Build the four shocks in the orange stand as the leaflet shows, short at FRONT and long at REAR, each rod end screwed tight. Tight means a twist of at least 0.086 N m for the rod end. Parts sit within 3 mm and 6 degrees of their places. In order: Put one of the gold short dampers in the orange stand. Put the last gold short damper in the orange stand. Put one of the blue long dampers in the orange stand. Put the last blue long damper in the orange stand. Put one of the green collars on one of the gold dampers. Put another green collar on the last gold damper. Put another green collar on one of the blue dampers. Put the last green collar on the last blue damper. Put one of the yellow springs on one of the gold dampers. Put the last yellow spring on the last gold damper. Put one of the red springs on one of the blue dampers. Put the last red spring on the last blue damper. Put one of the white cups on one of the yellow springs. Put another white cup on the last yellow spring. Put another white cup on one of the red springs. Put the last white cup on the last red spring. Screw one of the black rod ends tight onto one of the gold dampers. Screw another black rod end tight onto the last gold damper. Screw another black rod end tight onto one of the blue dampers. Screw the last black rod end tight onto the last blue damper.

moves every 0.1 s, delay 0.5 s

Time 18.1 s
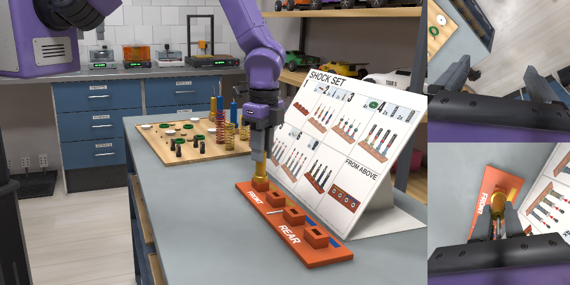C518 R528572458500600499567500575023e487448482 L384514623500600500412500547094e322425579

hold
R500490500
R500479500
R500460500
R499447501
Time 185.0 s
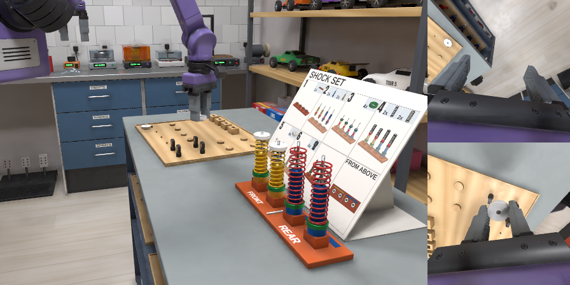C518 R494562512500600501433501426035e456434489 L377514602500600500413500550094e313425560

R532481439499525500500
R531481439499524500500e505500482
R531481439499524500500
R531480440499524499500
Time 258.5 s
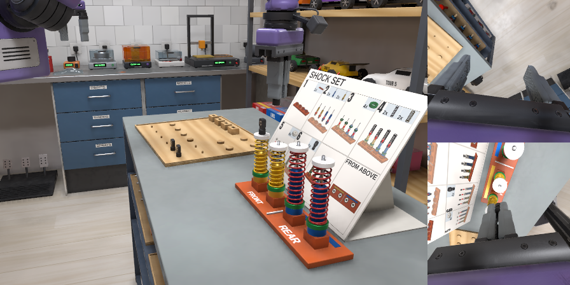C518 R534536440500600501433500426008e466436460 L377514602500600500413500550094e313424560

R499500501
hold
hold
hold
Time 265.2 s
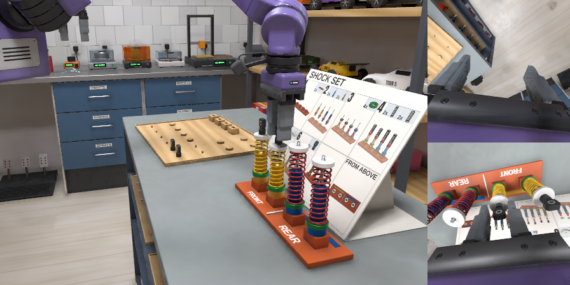C518 R534553439500600500448500586032e475450474 L377514602500600500413500550094e313424560

R500500501500450500500
R500500500500474499468
hold
hold
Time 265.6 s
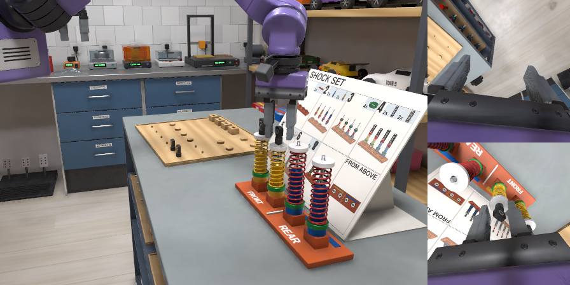C518 R534553439500600500401500513032e474446468 L377514602500600500413500550094e313424560

hold
hold
hold
hold
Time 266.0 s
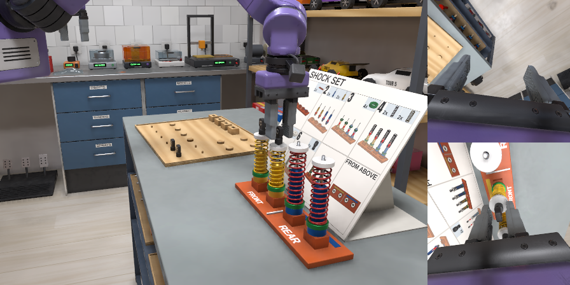C518 R534553439500600500405501469009e473445464 L377514602500600500413500550094e313424560

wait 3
R500499499500525500500
R500499499500550500500
R500499499500569501500e503509524
R500499500499574501500
R500500500499575501500
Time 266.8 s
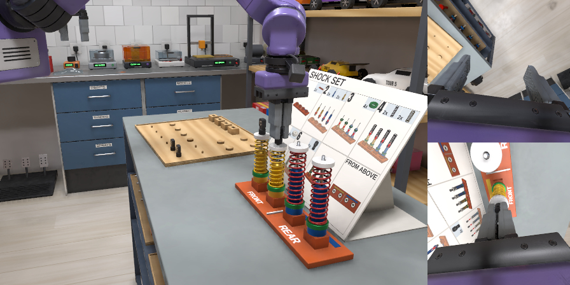C518 R534553439501600500405501469008e473445464 L377514602500600500413500550094e313424560

R500500500499575500500
R499500499499575500500e502511519
R499499499500575500500
R500499499500574500500e502512518
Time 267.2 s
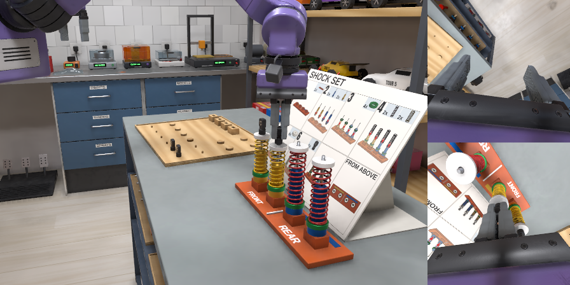C518 R534553439500600501407500536008e474447470 L377514602500600500413500550094e313424560

R500500499499575500500
R500500500499575501500
R500500500499572500500
R500500499500558500500e501508509
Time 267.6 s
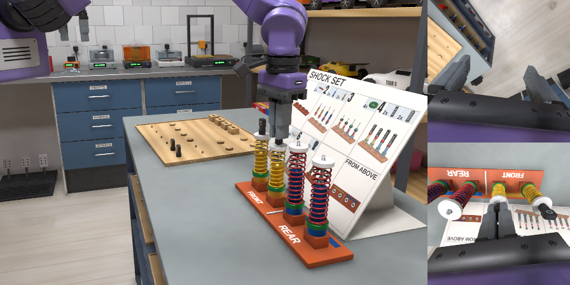C518 R534553439500600500470500595008e475451476 L377514602500600500413500550094e313424560

R499499499500542500500
R500499499500531500500
R500500500499526500500
R500500500499525500500
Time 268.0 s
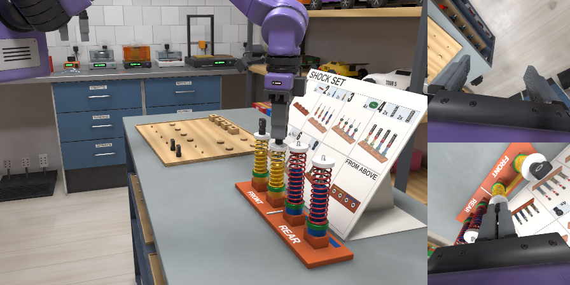C518 R534553439500600500555500583008e476454481 L377514603500600500413500550094e313424560

R499500500499523500500
R500499499500516500500
hold
R500499499
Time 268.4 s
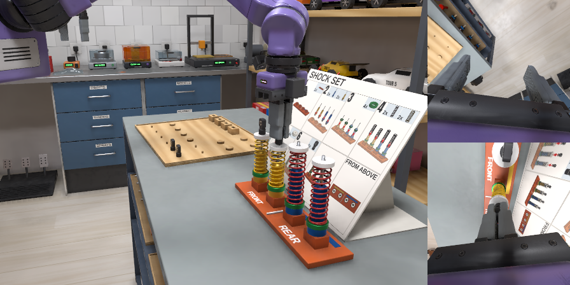C518 R534553439500600500586500551008e476456482 L377514602500600500413500550094e313424560

hold
R499500500499500500500
R499500500499500500524
hold
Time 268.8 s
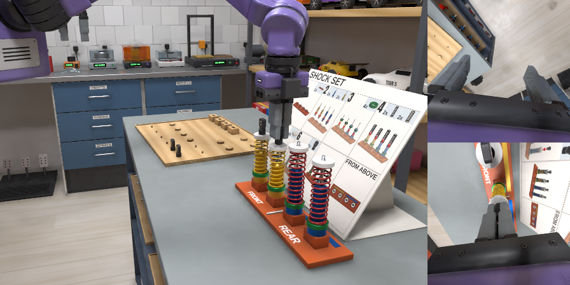C518 R534553439500600500595500531008e476456482 L377514602500600500413500550094e313424560

hold
hold
R500499500500496500500
R500499500500475500500e500499499
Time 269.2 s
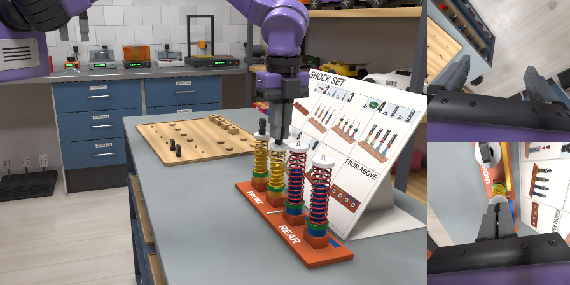C518 R534553439500600500595500531017e476456483 L377514602500600500413500550094e313424560

R500499500500452500500
R500500500500434500500
R500500500500427500500e499492491
R500500500500425500500
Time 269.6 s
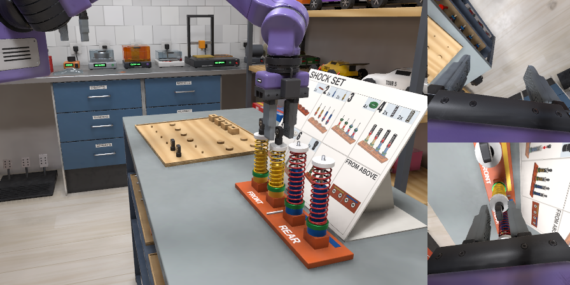C518 R534553439500600500595501532032e476456483 L377514602500600500413500550094e313424560

R500500500500425500500e499492490
R500500500500425500500
R500500500500425500500e498491488
R500500500500425500500
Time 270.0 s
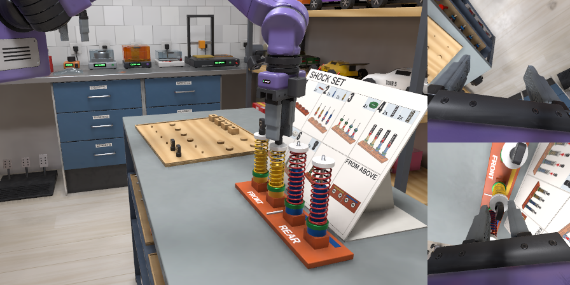C518 R534553439500600500555501584032e476454481 L377514602500600500413500550094e313424560

R499500500500425500500
R499500500500425500500e497490483
R500499500500425500500
R500500500500425500500
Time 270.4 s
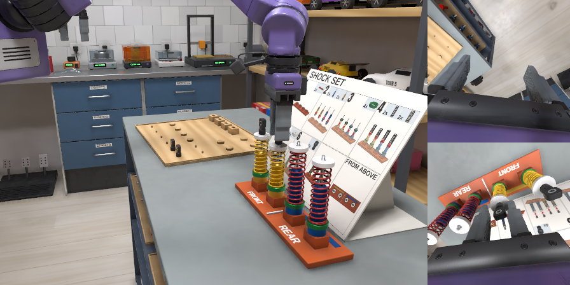C518 R534553439500600500469500595032e475451476 L377514602500600500413500550094e313424560

R500500501500429500500e497492480
R500500501500450500500
R500500500500474500468
R500499500
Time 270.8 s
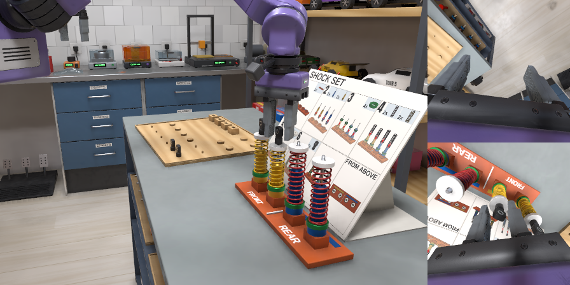C518 R534553439500600500406500535032e474448470 L377514602500600500413500550094e313425560

hold
hold
hold
hold
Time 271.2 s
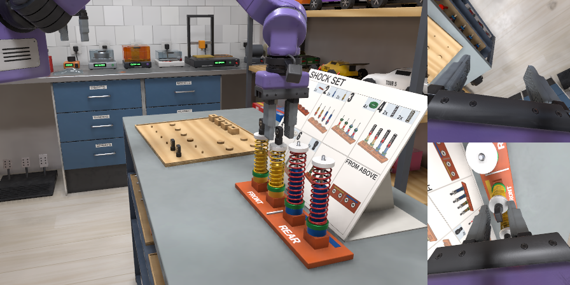C518 R534553439500600500405500470015e474446465 L377514602500600500413500550094e313425560

hold
R500499500500525499500
R500499500500550500500
R500499500500569500500e503508522
R500499500500574500500
R500500500500575500500
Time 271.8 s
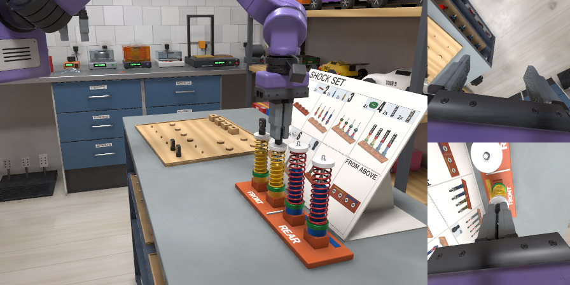C518 R534553439500600500405500469008e474445465 L377514602500600500413500550094e313425560

R500500500500575500500e502511520
R500500499500575500500
R500499499499575500500
R500499500499575500500e501510516
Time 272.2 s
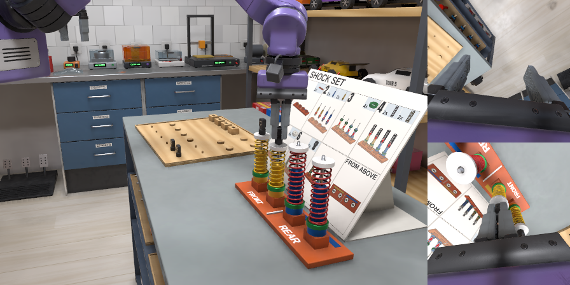C518 R534553439500600500407500536008e474448470 L377514602500600500413500550094e313424560

R500500500499575500500
R500500499499575500500
R500499499499572500500e501509512
R500499499499558500500
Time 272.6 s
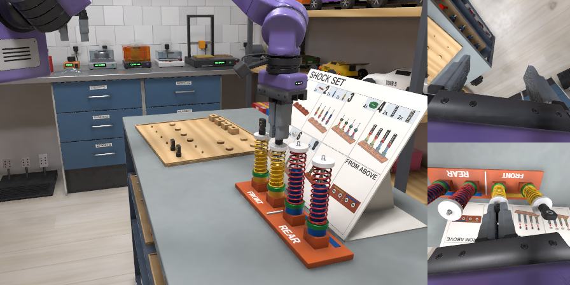C518 R534553439500600500470499595008e475451476 L377514602500600500413500550094e313425560

R500500499499542500500
R500500499499530499500
R499499499499526499500
R499499499499525500500
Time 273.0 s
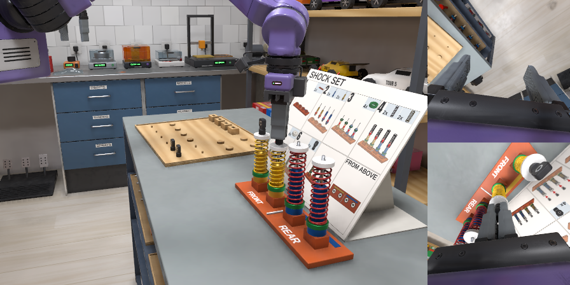C518 R534553439499600500555500583008e476454480 L377514603500600500413500550094e313425560

R500499499499524500500e500505506
R500499499499516500500
R500499499499508500500
hold
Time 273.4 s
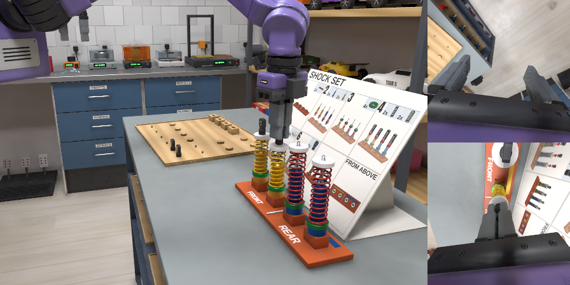C518 R534553439500600501586500551008e476456482 L377514603500600500413500550094e313424560

hold
hold
R499500499499500500524
hold
